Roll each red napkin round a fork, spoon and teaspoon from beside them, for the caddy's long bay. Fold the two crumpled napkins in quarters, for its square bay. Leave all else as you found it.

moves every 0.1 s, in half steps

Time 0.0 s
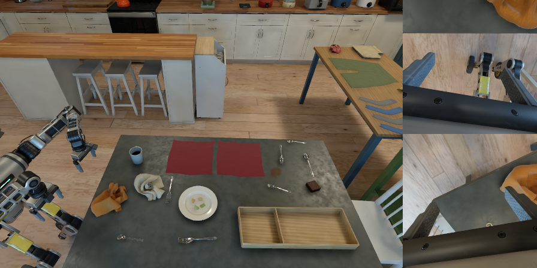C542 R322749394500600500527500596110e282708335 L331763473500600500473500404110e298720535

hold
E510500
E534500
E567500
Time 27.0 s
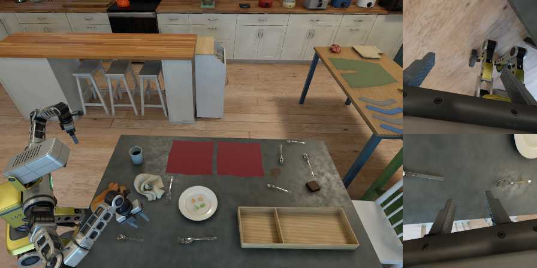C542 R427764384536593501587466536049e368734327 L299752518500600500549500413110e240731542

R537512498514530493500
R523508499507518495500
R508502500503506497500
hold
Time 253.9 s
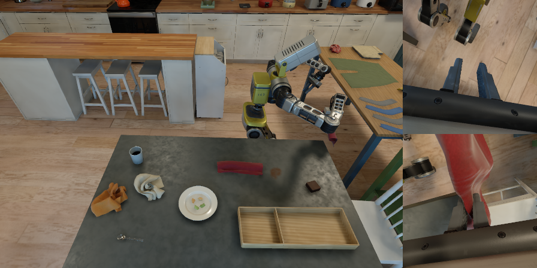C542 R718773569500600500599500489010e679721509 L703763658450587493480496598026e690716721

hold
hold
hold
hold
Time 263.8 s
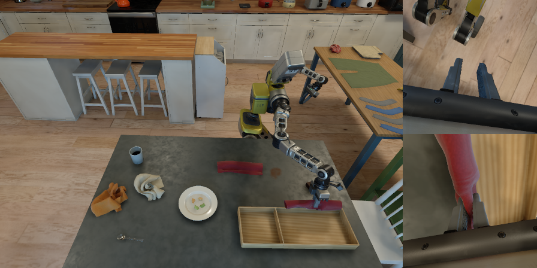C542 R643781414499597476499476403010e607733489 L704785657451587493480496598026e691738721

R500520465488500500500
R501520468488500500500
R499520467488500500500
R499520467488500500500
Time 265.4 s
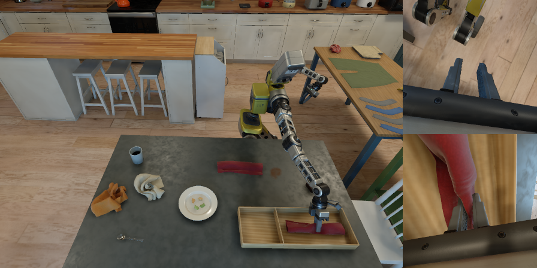C542 R642797389499585447499447415010e623738487 L704785657451587493480496598026e691738721

hold
R500500500500500500528
hold
hold
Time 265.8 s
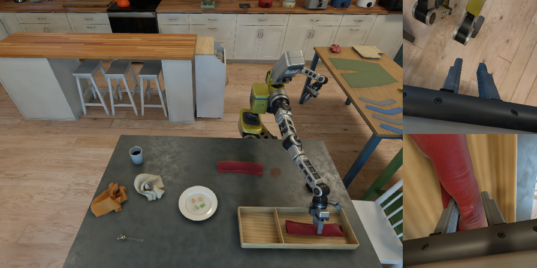C542 R642797389499585447499447415038e623738487 L704785657451587493480496598026e691738721

hold
hold
hold
hold
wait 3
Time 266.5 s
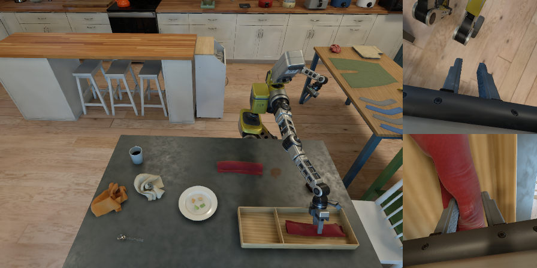C542 R642797389499585447499447415038e623738487 L704785657451587493480496598026e691738721

R499492504
R498484510
R497474516502500500500
R499468520e459494503
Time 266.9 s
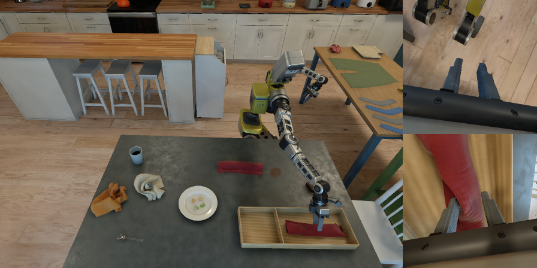C542 R642793391499585448499448415038e618737487 L704785657451587493480496598026e691738721

R500464522502500500500e461498504
R500464522504500501500
R500466522506500499500
R498468524508500499500
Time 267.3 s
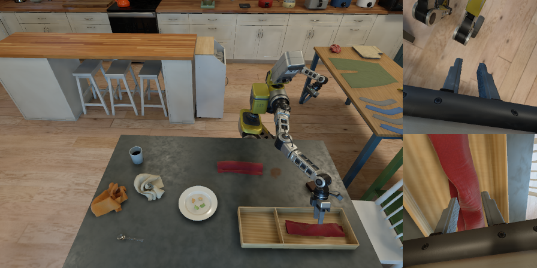C542 R642784397500587451499451413038e611736488 L704785657451587493480496598026e691738721

R500468526510500500500
R500468526512500500500
R502468525512500500500
R500468524512500502500
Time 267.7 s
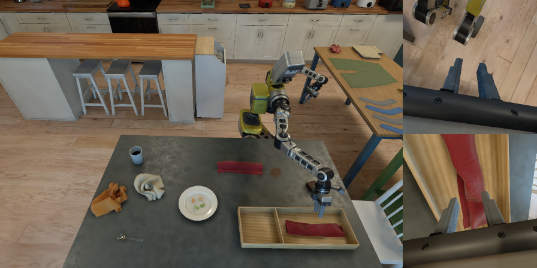C542 R642778402500591458499458409038e609734489 L704785657451587493480496598026e691738721

R501474520510500502500
R502482514506500499500
R501492506
hold
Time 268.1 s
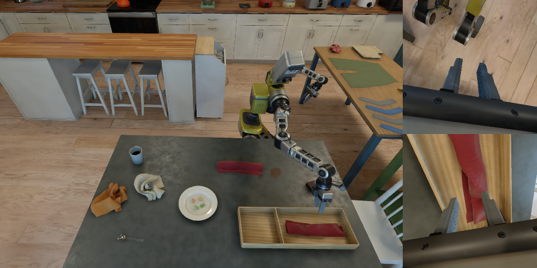C542 R642774405500593462499462407038e609733489 L704785657451587493480496598026e691739721

hold
B499500500
B494500500
B485500500
B474500500
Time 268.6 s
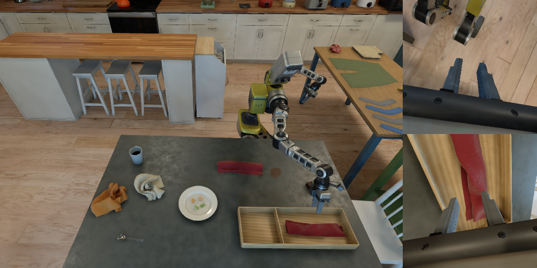C542 R638774405500593462499462407038e606733489 L700785658450587493480496598026e688739721

B463500500
B454500500
B447500500
B442500500
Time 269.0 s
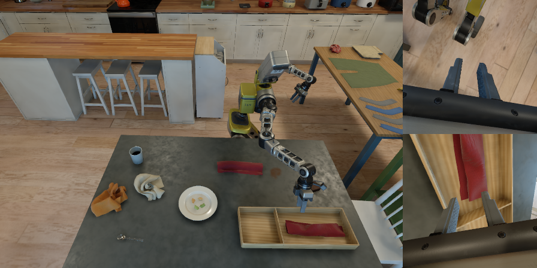C542 R617774407500593462499462407038e587733490 L679785659450587493480496598026e669739722

B438500500
B435500500
B435500500
B436500501
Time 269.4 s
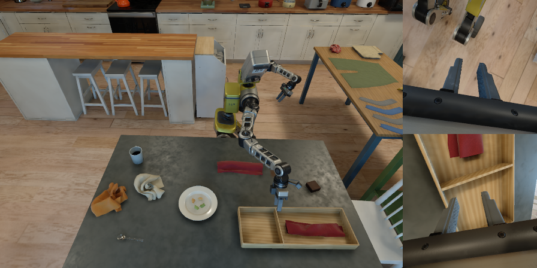C542 R588774408500593462499462407038e559733492 L650785661451587493480496598026e641739724

B439500501
B443500500
B450500500
B458500500
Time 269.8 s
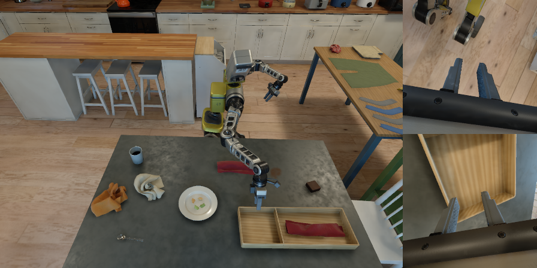C542 R567774410500593462499462407038e533733494 L628785663451587493480496598026e615739726

B467500500
B477500500
B487500500
hold
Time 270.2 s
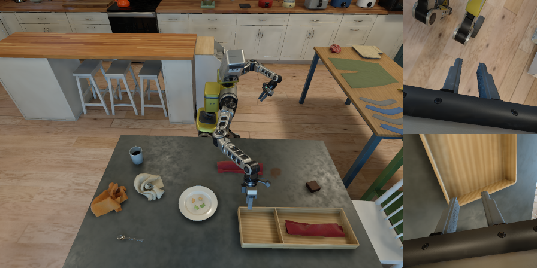C542 R556774411500593462499462407038e522733495 L617785663451587493480496598026e604738727

hold
hold
hold
hold
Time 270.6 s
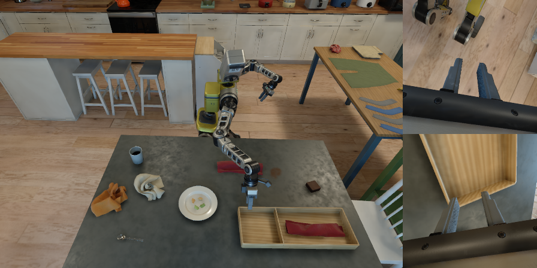C542 R556774411500593462499462407038e522733495 L617785663451587493480496598026e604738727

R501496516500500500540
R502492537500500500540
R500490559502500500540
R502492575504500501514
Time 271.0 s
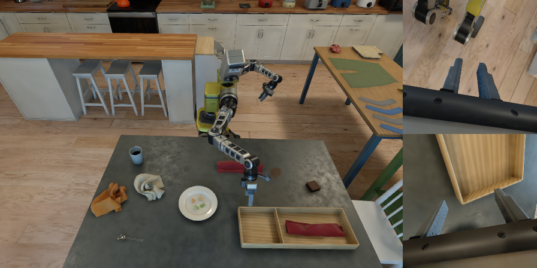C542 R556772420500593463499463407085e515732497 L617785663451587493480496598026e604738727

R502496584506502499500
R502498585510502500500e454500523
R502500585512502500500e463506518
R502500585512502498500
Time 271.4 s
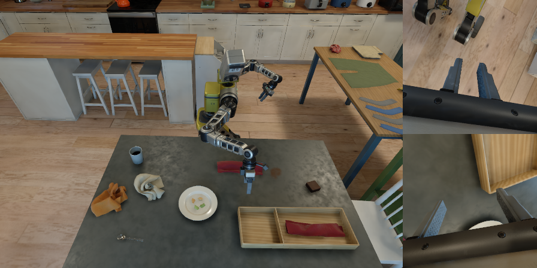C542 R557772439500595468498468405085e504732502 L617785663451587493480496598026e604738727

R500502585514502498500
R500506585514500500500
R502508585514500500500e475502518
R502508585514502500500e477506516
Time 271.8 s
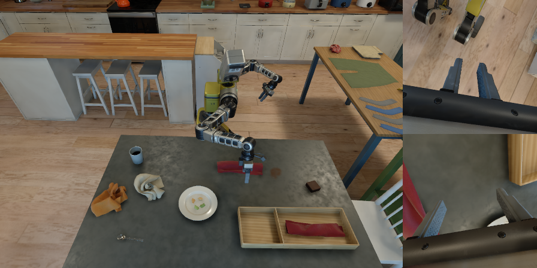C542 R557773458500597478497478403085e497731507 L617785663451587493480496598026e604738727

R502508585514502500500e479508515
R502512585514502498500e477506516
R502518585516502499500e484506513
R502520584516502501500e486506512
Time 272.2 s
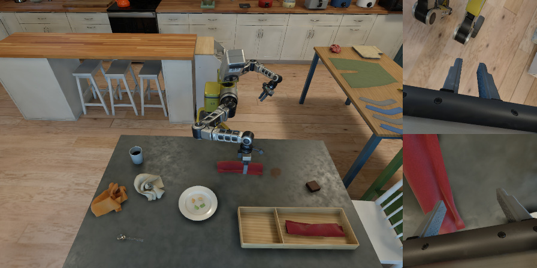C542 R558776477500599488495488401085e493733510 L617785663451587493480496598026e604738727

R501524581514502500500e484510513
R501526579514502498500
R502536575514502500500
R503542569512500500500
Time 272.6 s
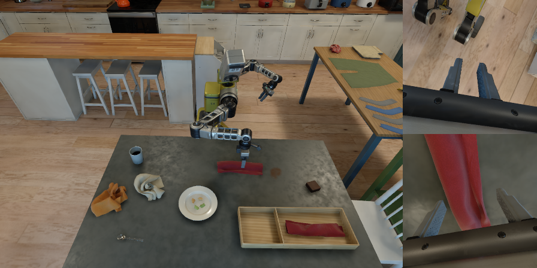C542 R558783494500600498494498400085e489734513 L617785663451587493480496598026e604738727

R500540551
R499532530
R502518512
R502506502e502508498
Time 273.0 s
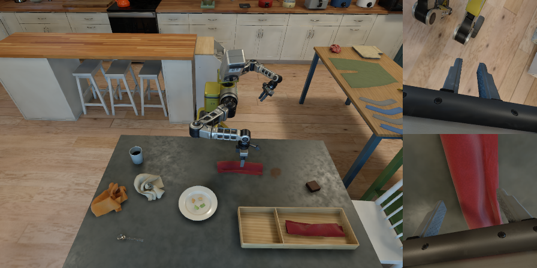C542 R558789500500600500494500400085e488734515 L617785663451587493480496598026e604738727

R500500500
hold
R500502500500500500495
R501512504
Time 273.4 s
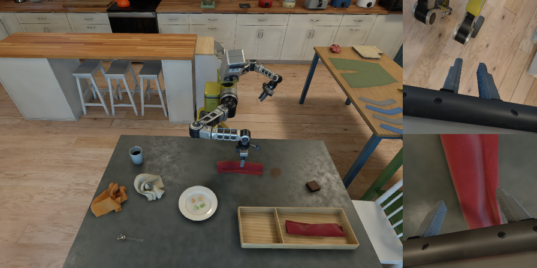C542 R558789500500600500494500400080e488735514 L617785663451587493480496598026e604738727

R501522508500502500495
R500528512500502500495
R500528510500500500495
R501524506500500500495
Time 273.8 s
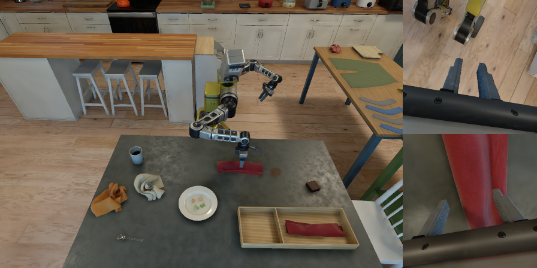C542 R559795502500600500494500400070e488735515 L617785663451587493480496598026e604738727

R500522502500500500495
R500522500500500500495
R500520498500500500495
R500516498500500500497e498510500
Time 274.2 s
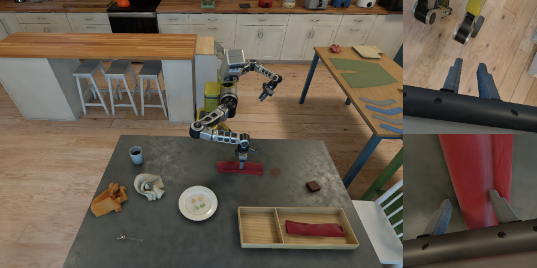C542 R559800502500600500493500400063e488735514 L617785663451587493480496598026e604738727

R500510498e502508498
R500508498
R500508498
hold
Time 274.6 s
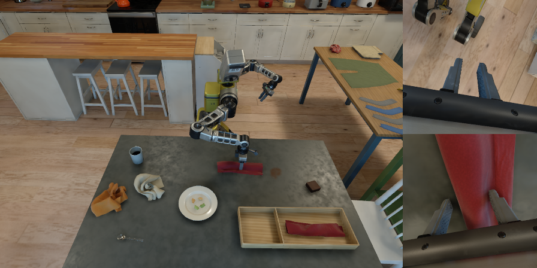C542 R559802502500600500493500400062e488736514 L617785663451587493480496598026e604738727

hold
hold
hold
R500500500500500500497
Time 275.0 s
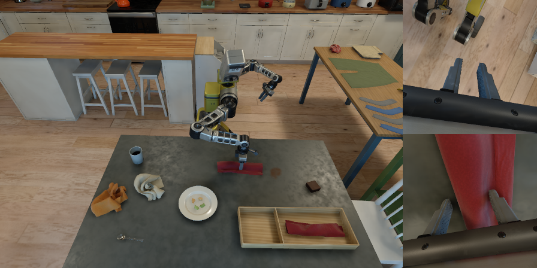C542 R559802502500600500493500400060e488736514 L617785663451587493480496598026e604739727

hold
R500500500500500500497
hold
R500500500502500500497
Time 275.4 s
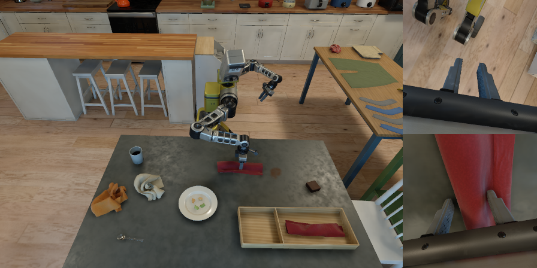C542 R559802502500600500493500400056e488736514 L617785663451587493480496598026e604739727

hold
R500502500500500500497
hold
R500500500500500500497
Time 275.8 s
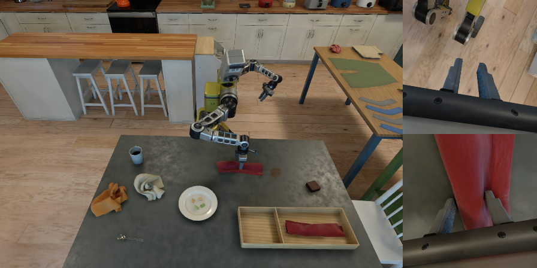C542 R559802502500600500493500400047e489736514 L617785663451587493480496598026e604738727

hold
R500500500500500500497
hold
R500500500500500500497
